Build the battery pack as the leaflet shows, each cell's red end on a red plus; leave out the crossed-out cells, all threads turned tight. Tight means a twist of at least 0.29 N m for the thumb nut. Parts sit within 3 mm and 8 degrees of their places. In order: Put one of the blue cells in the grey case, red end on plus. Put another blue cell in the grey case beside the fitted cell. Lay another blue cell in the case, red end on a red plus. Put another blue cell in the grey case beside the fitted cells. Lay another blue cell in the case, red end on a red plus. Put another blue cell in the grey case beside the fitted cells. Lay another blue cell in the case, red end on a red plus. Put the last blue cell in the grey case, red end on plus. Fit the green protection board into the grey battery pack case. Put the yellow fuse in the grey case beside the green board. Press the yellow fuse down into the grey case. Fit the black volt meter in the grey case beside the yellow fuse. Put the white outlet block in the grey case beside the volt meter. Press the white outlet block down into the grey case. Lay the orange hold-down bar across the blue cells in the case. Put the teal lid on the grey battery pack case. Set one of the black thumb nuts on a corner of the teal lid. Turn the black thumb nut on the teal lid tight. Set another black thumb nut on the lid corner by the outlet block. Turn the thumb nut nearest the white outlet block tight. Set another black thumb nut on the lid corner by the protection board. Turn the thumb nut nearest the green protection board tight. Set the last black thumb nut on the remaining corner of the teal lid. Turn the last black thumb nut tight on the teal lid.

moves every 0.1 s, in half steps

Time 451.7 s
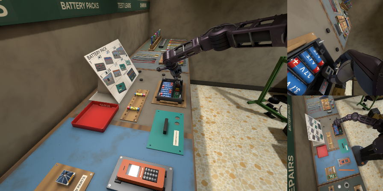C532 R556600456537592490526500597017t513518604i513560605m505537563r492534556l482533550e584526403

R501498498
hold
hold
R501504498
R503508497
R505512498
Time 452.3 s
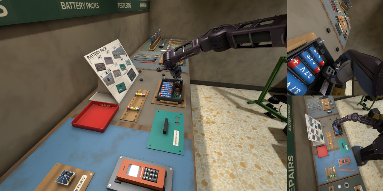C532 R556601456537592490526500597017t513518604i513560605m505537563r492534556l482533550e583527403

R508512497
R506512496
R506508496
hold
R502500496
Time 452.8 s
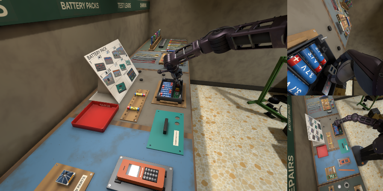C532 R557604456537592490526500597016t513519604i513560605m505537563r492534556l482533550e584529403

hold
Rt500498501
Rt500504500i500495500
R500500496501500498500t500501500i500497500
R501500494t500507499i500494499m500500499r500500499l500500499
Rt501514497i501488497m500500497r500500497l500500498
